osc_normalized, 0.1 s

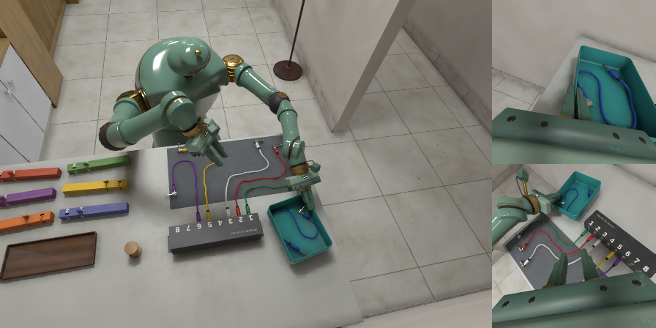R 703 -109 232, 48 35 -81, 58 -81 -1, 25. L 937 117 60, 85 -17 -50, -19 -98 0, 3. Camera 1132 -347 970, -43 33 -84, 54 84 6

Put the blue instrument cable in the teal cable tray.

[0.000, 0.000, 0.000, 0.000, 0.000, 0.000, 0.54, 0.045, -0.011, -0.037, 0.000, 0.000, 0.000, 1.00]
